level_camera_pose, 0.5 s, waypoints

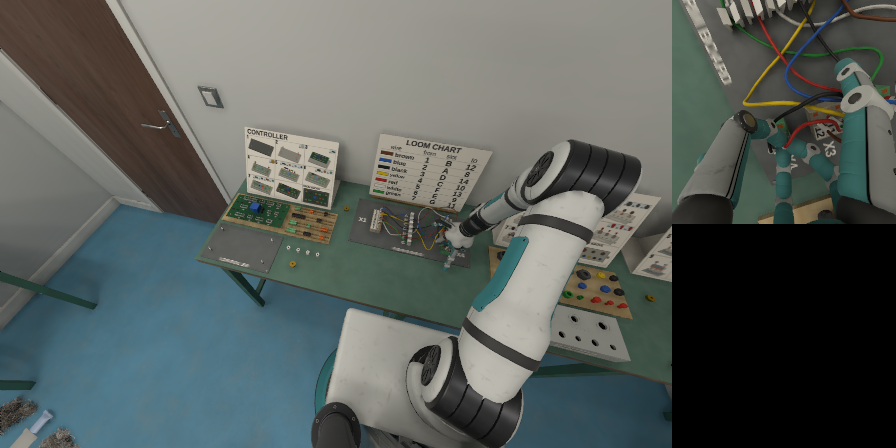R 442 863 470, -7 99 15, 100 7 6, 2, tips 0 -8 132, 89 -29 145, 6 7 132, -6 8 133, -100 -32 140. Base. Camera 1760, 0 83 55, 100 0 0
R611716368493599515600507506002t500500500i500500500m500500500r500500500l500500500 B500500500

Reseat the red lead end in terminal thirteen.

R611715368493599515600507506000t500513488i501500500m491489489r509489488
